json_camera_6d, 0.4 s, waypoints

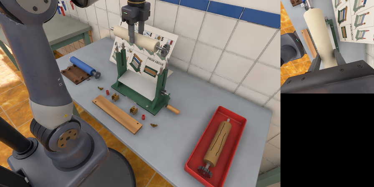R -16 -231 598, -2 68 73, 63 -56 54, 44. Camera 607, 2 -68 -73
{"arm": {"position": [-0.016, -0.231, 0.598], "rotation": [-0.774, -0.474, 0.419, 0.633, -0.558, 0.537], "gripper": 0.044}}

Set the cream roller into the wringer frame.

{"arm": {"position": [0.007, -0.220, 0.600], "rotation": [-0.773, -0.471, 0.424, 0.634, -0.559, 0.534], "gripper": 0.035}}
